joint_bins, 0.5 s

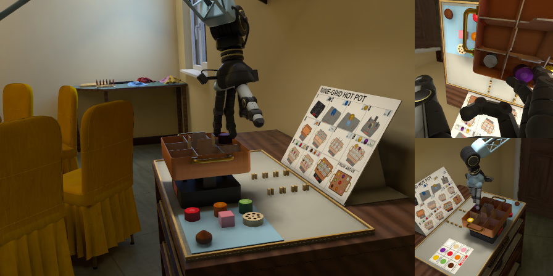R joints 40 60 61 94 -69 74 -41, 768 -97 204, -3 -25 -97, 12 96 -25, 152, tips 0 -117 161, 30 108 170, 0 60 178, -30 -25 119. Torso joints 587. Camera 254 -1009 424, 40 89 -23, 90 -42 -4

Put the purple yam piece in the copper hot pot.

126 131 125 127 125 125 125 254 128 128 128 128 128 128 128 128 128 128 128 128 128
